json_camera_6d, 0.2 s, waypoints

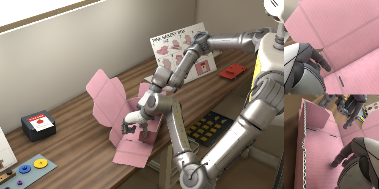R 25 127 1813, -2 86 52, -71 35 -61, 47, tips 11 7 134, 16 94 136, 7 47 72, -11 45 64. L -34 171 1669, 1 78 62, 97 13 -19, 54, tips 11 -3 134, 16 -99 136, 7 -47 80, -10 -44 71. Base. Camera 1063, 2 -86 -52
{"right": {"position": [0.025, 0.127, 1.813], "rotation": [0.703, 0.379, -0.602, -0.711, 0.349, -0.610], "gripper": 0.047, "thumb": [0.011, 0.007, 0.134], "index": [0.016, 0.094, 0.136], "middle": [0.007, 0.047, 0.072], "ring": [-0.011, 0.045, 0.064]}, "left": {"position": [-0.034, 0.171, 1.669], "rotation": [0.230, -0.610, 0.758, 0.973, 0.133, -0.188], "gripper": 0.054, "thumb": [0.011, -0.003, 0.134], "index": [0.016, -0.099, 0.136], "middle": [0.007, -0.047, 0.080], "ring": [-0.010, -0.044, 0.071]}, "base": [0.000, 0.000, 0.000]}

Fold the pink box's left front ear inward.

{"right": {"position": [0.027, 0.138, 1.822], "rotation": [0.701, 0.376, -0.606, -0.713, 0.357, -0.603], "gripper": 0.050, "thumb": [0.010, 0.005, 0.134], "index": [0.016, 0.096, 0.135], "middle": [0.007, 0.047, 0.076], "ring": [-0.011, 0.044, 0.067]}, "left": {"position": [-0.023, 0.158, 1.698], "rotation": [0.230, -0.612, 0.756, 0.973, 0.135, -0.187], "gripper": 0.053, "thumb": [0.011, -0.004, 0.134], "index": [0.016, -0.099, 0.136], "middle": [0.007, -0.047, 0.081], "ring": [-0.010, -0.044, 0.071]}, "base": [0.000, 0.000, 0.000]}
